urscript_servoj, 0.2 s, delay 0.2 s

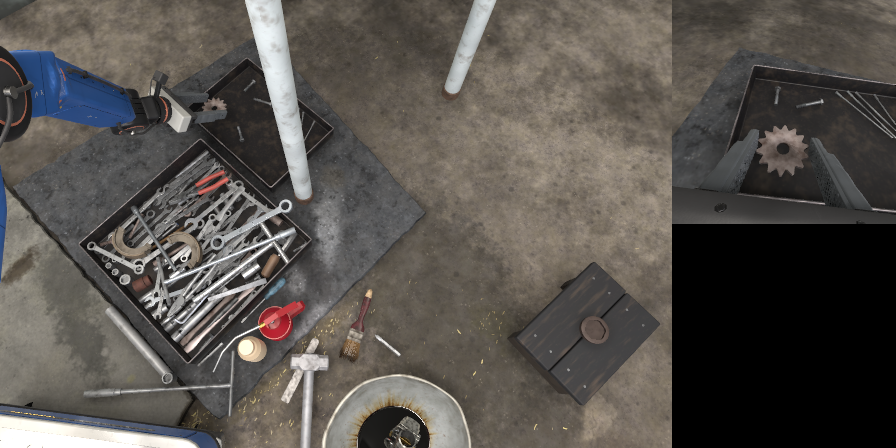R joints -9 76 80 73 -35 145, 1223 -67 94, 57 -43 -70, -60 -80 0, 67. Camera 558 -507 1167, 32 5 -95, 12 -99 -1
servoj([-0.1640, 1.3252, 1.3901, 1.2818, -0.6066, 2.5267])
rq_move(121)

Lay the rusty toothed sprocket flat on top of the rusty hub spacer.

servoj([-0.1654, 1.3260, 1.3874, 1.2853, -0.6071, 2.5239])
rq_move(141)
